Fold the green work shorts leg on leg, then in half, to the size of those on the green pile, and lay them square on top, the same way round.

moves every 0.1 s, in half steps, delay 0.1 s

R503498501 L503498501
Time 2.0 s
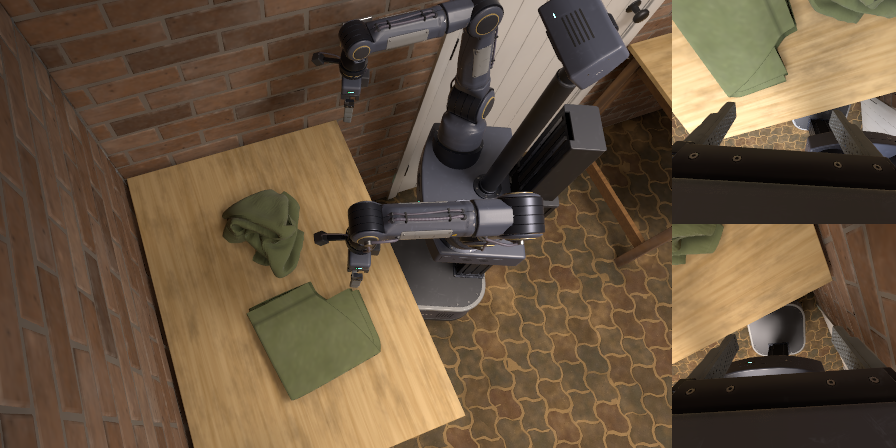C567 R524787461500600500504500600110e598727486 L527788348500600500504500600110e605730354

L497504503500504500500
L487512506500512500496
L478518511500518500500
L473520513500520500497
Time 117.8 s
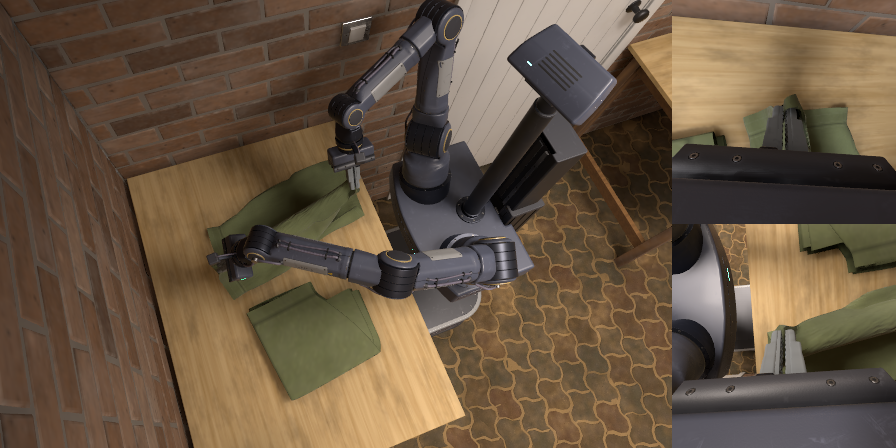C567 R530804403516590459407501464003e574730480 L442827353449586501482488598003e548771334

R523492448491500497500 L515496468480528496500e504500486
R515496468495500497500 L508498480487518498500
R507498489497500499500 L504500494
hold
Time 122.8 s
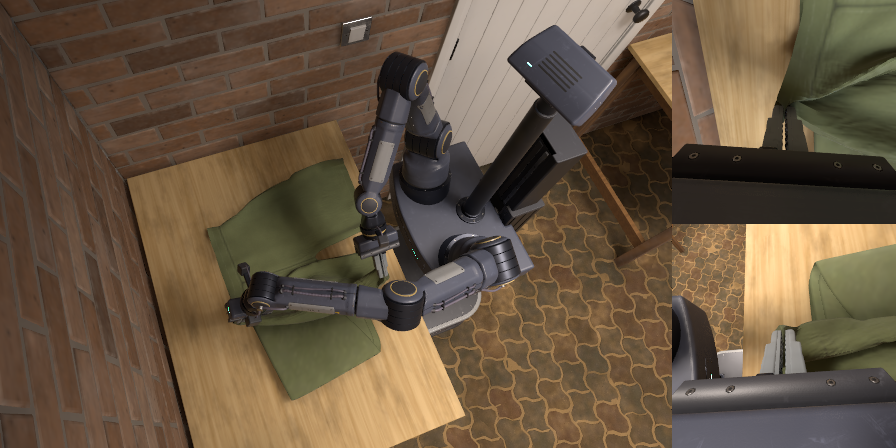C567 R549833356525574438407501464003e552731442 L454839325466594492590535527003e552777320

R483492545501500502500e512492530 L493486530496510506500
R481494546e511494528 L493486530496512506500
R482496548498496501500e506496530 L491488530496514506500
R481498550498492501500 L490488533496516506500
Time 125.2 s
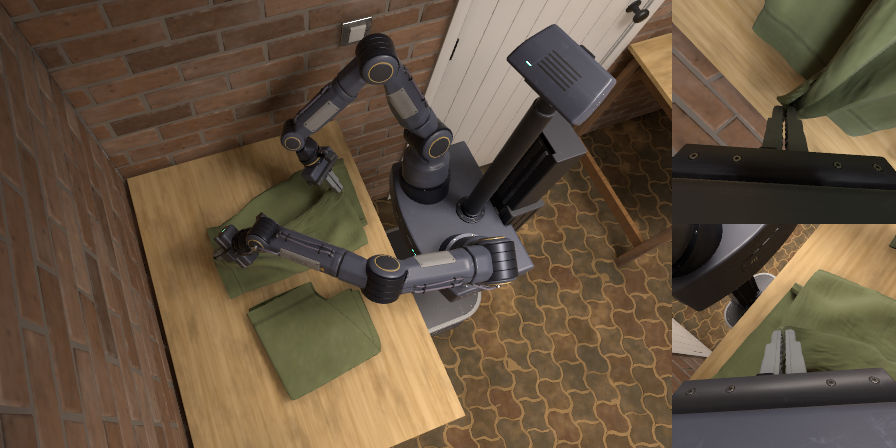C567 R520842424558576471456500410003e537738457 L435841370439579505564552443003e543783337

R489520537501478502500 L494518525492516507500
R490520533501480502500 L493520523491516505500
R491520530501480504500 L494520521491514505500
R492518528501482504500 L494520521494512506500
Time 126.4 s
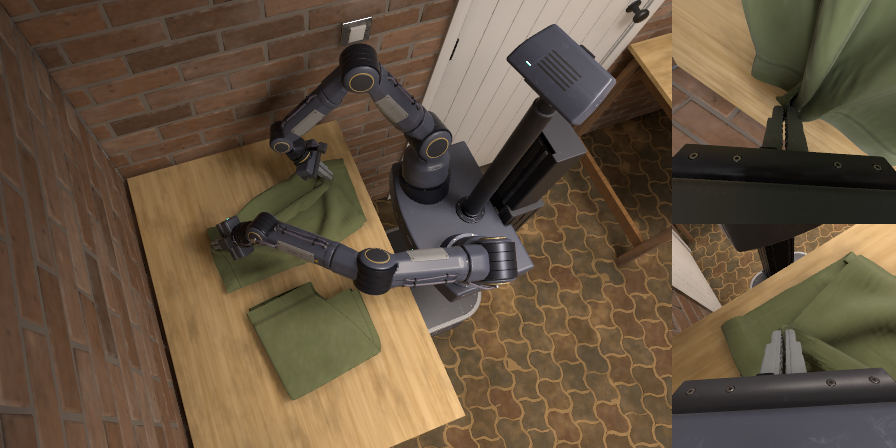C567 R515851438561578490485500401003e528745455 L431851380435575508546548425003e539790343

hold
hold
R503498497
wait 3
R504502505 L501502502
R506506511501498502500e499504515 L500506506
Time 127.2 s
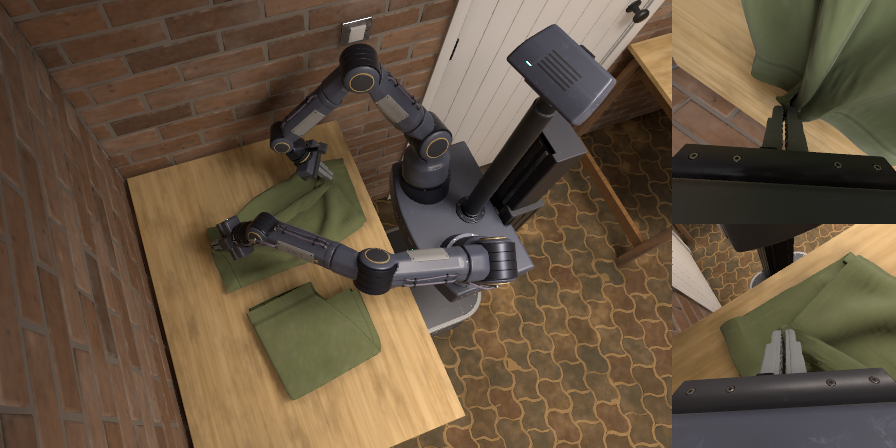C567 R515851438561579490485500401003e528745455 L431851380435575508546548425003e539791343

R509508516e499504523 L499508511
R510508518501500504500e501502521 L499508511
R508510518501500504500e501502516 L499508511
R508510518501498504500e499504517 L499510509
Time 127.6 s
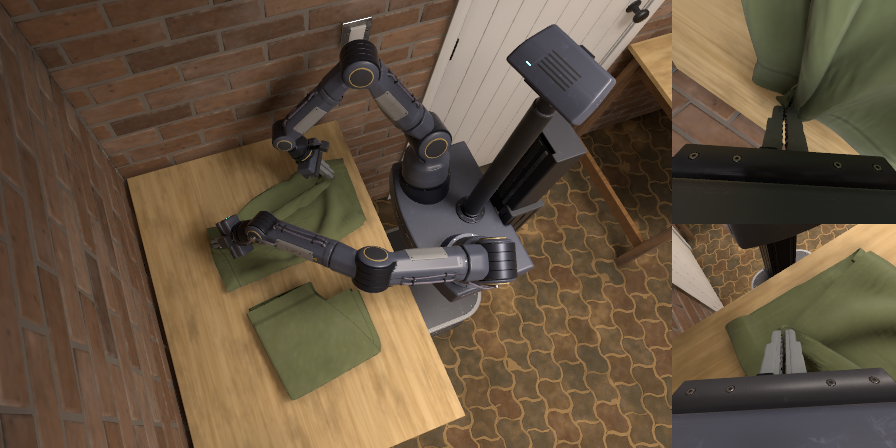C567 R516854441560580491485500401003e529745460 L431854382435576508546548425003e538793345

R509508516e499504517 L499508509500502500500
R507506515501500502500e501502515 L498504507
Re499502509
L502500499
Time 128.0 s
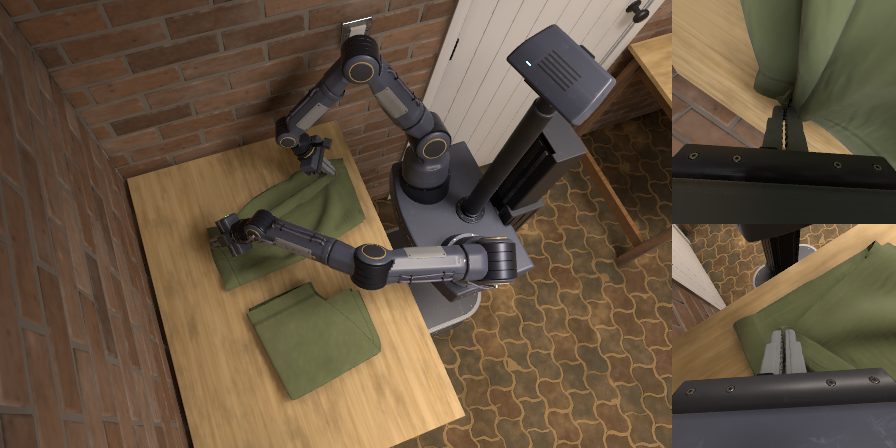C567 R517856445558581491485499401003e529745463 L430856384435576509545548425003e538795347

R504498501
hold
R504500501500500500524 L502500499501500502524
hold
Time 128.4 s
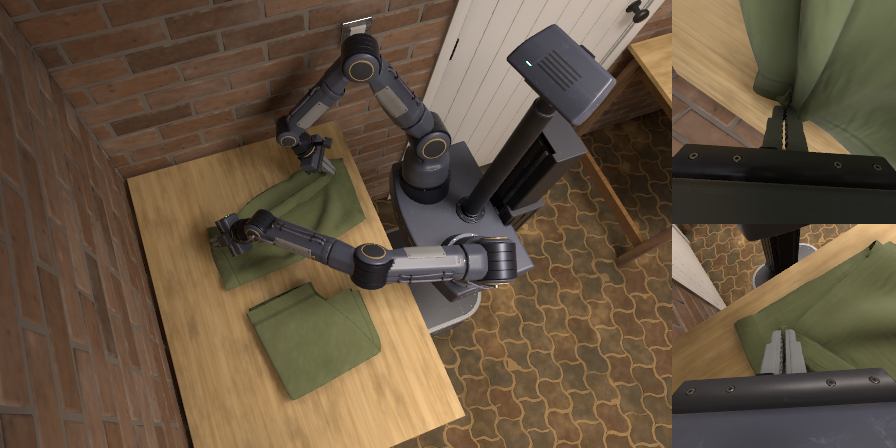C567 R517856445558581491485499401003e529745464 L430856385435576509545548425003e538795347

R504498501502498499500
hold
R501498497
hold
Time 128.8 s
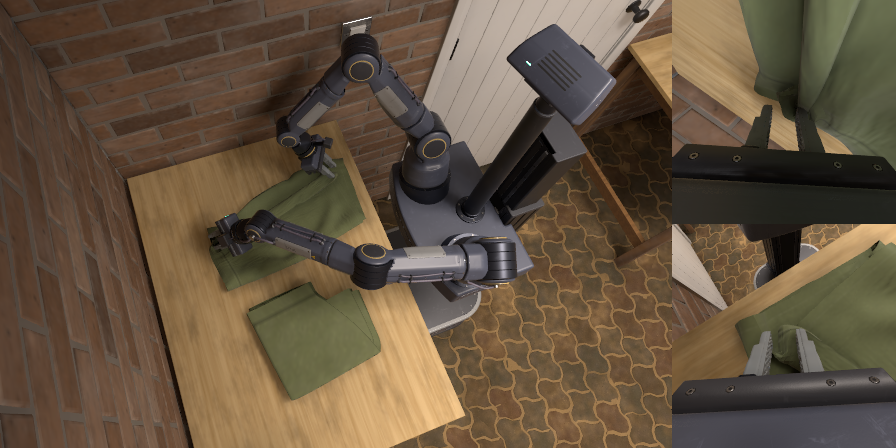C567 R517856445558581492486500401027e529745463 L430856384435575509545548425027e538795347

hold
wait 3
L504496499
hold
hold
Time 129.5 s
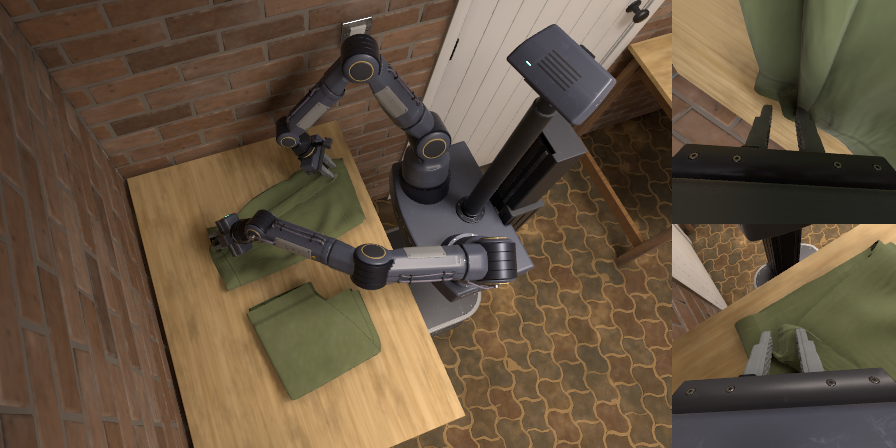C567 R517856445558581492486500401027e529746463 L430856384435575509545548425027e538794347

L504498499
hold
R502496499500500500503 L504494499500500500503
R502480499 L504480499
R502462499501500502506 L506464500500500500506
R502450499501502502500 L509452501
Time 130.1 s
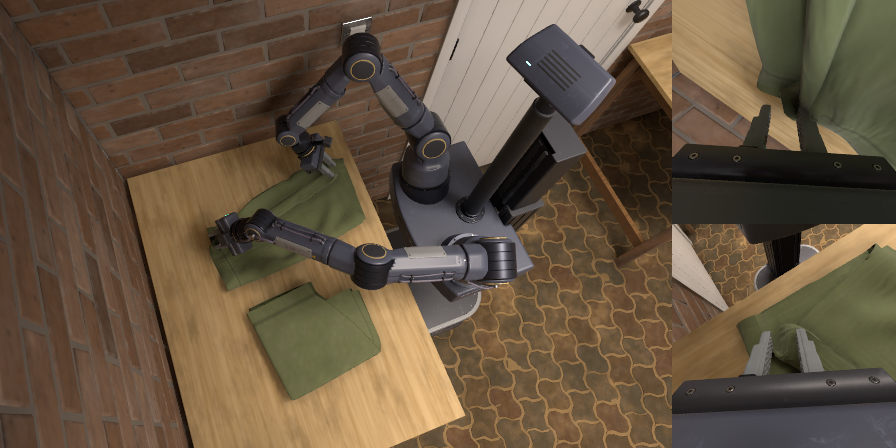C567 R517850445558581492486500401033e531743464 L430851384435575509545548425033e538792347

R501446497501504502503 L511444501502498499503
R497448497506508506500 L516446499505492496500
R492450496509514510503 L520448496508484493504
R490452495512518511500 L524452490510480491500
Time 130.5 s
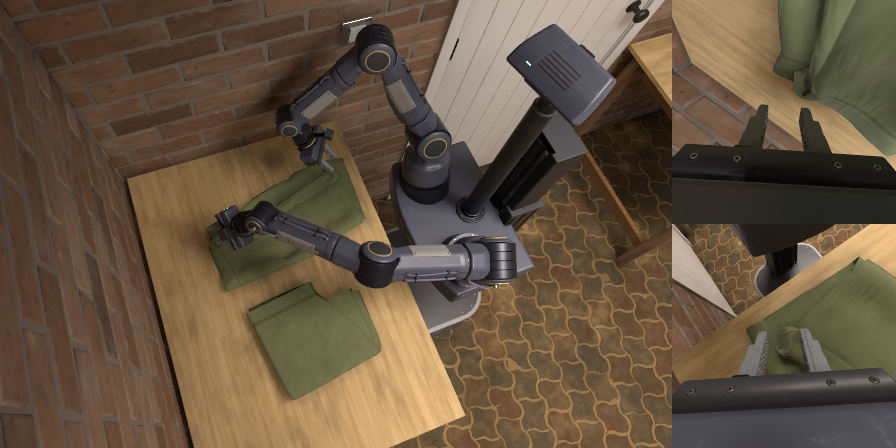C567 R516841445554584491479503402039e540738466 L433841384436577508551549430040e540785346

R485458494513518513503 L527456487510480491500
R483466493513516513500 L529464484508482491500
R483472493510514511500 L529468484508484491504e510480486
R483478493509512510500 L529476486506486492500
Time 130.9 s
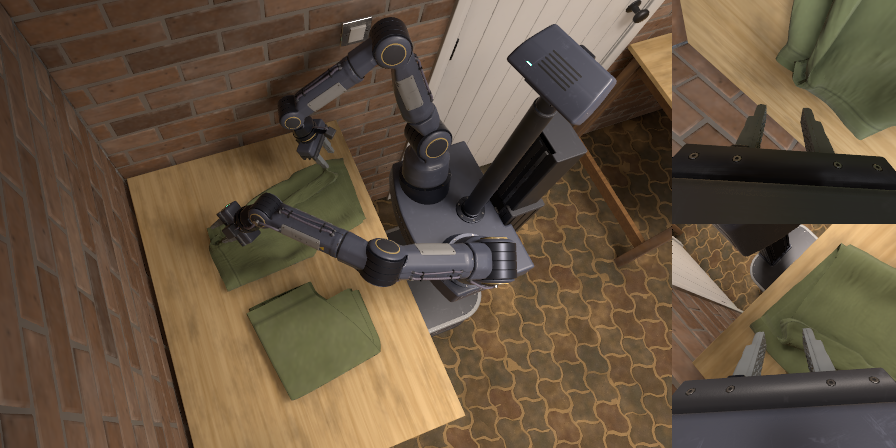C567 R512833443545589492467509406042e547734466 L438833382441581504563550441044e543778344

R488486495506510506500 L525484486504488494500
R494492496503506503500 L516492491503494497500
L505496496502498499500
hold
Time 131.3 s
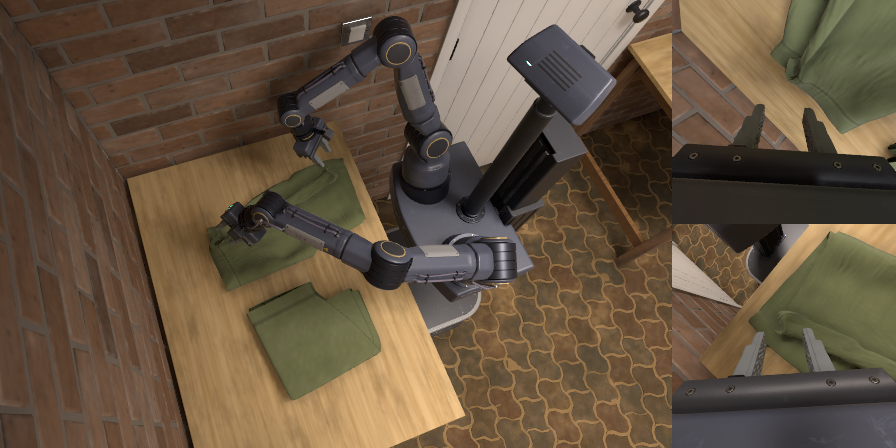C567 R510831443542591493462511408042e548734466 L441831380443582503568549446044e544776342

hold
R496500489501502504505 L509496495502496499500
R489500478504504505510 L514494491503492497500
R484500471504506505500 L517490488504490494500
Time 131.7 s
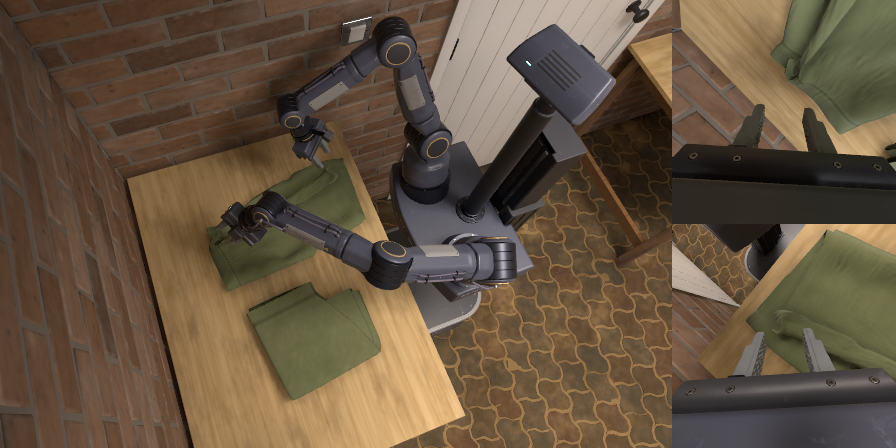C567 R509831441540591494460511409042e547734465 L443830379444583503570549448044e545774341

R482500470504508505516 L520490489504488494500
R481500468504510507500 L522490489505484496500
R480502464505510509508 L525488486506484494503
R477502461505510509500 L528488482508484493500
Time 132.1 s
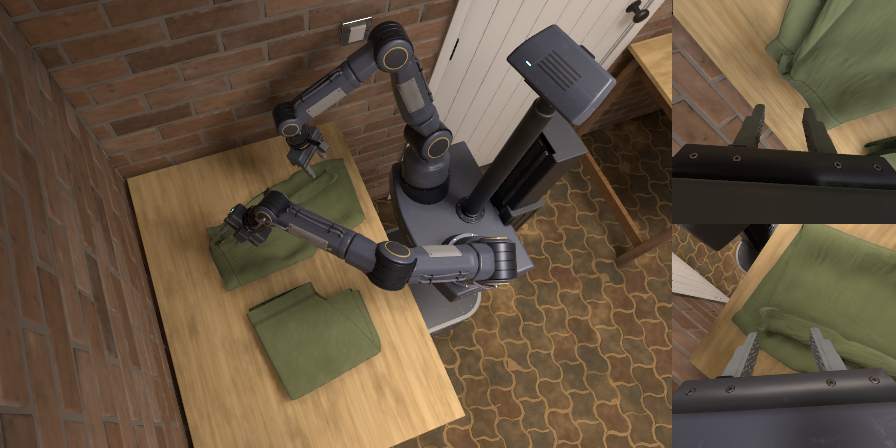C567 R504832434535594494454512412065e545735462 L447829377447585500577548458044e547771340

R477504461505510509508 L532488481508482493500
R477506463504512511500 L536488480506480492500
R479506463504512511508 L539486477506480492500
R479506463506512511500e488502470 L543488476508480491500
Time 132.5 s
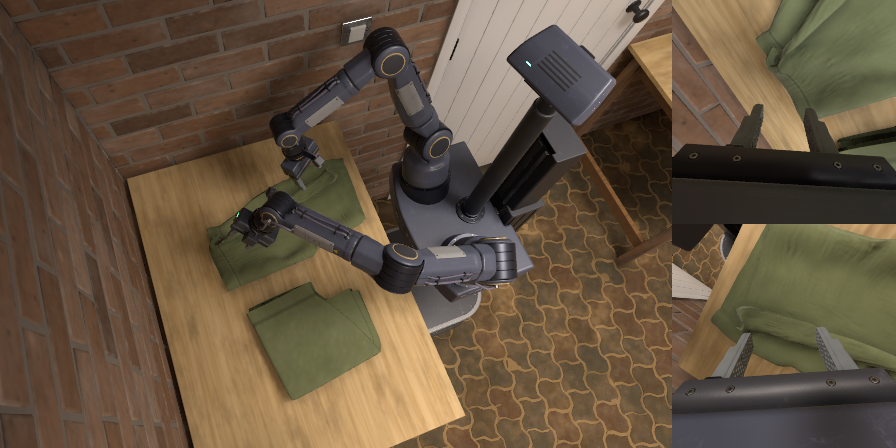C567 R499833425527596494446511417082e543735458 L454826373452588498585546472047e551766336

R480508464506512511508e489502468 L544490475510478491500
R483508468506514511500 L546488474510478491500
R486510469506514511509 L548488474508478491503
R489510472506514511500 L550488473508478491500e523484474
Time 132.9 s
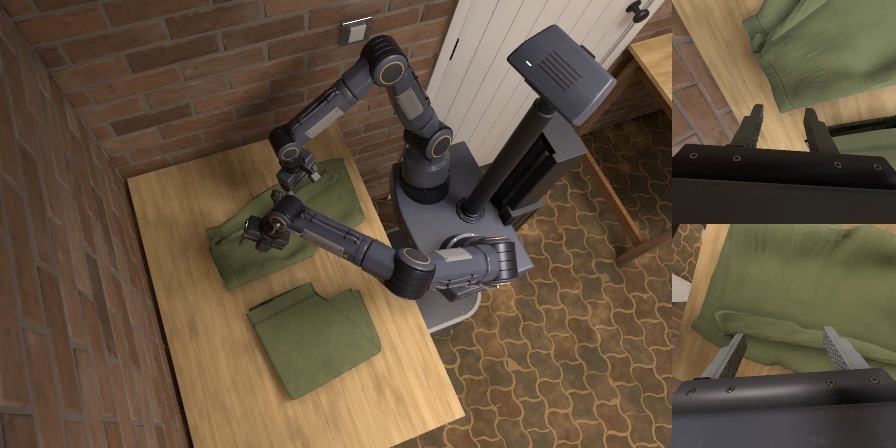C567 R495835418519598496437510423099e541736452 L463824368458591496590542490047e556760332

R493512477506512511503 L550490473509478489504
R495514478506512511500 L555492467509472489500
R498518480504514511503 L560490466509468489500
R500524481503514510500 L566490464508466487500
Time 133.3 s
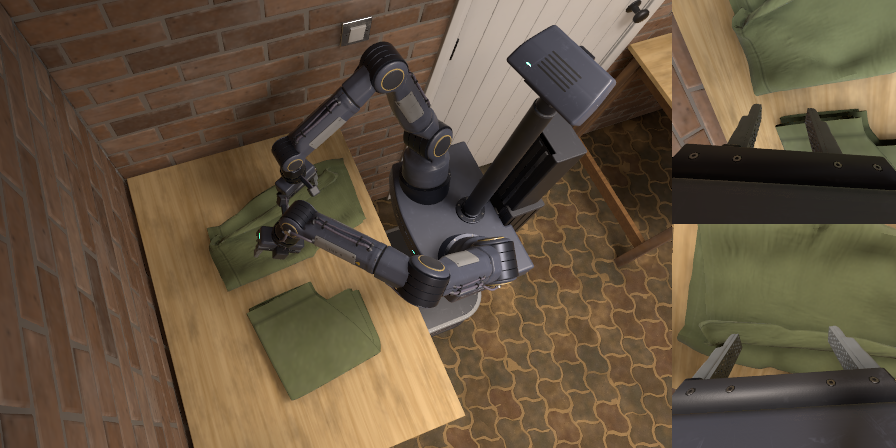C567 R493839413511599498429507430105e541736448 L475822361466594495593534512051e563756326

R499530484503514510500 L569490461508466485500
R498532486503514510500 L567492461506468487500
R499532490503514510505 L566494464506468487504
R499532492501512508500 L560496470506470487500
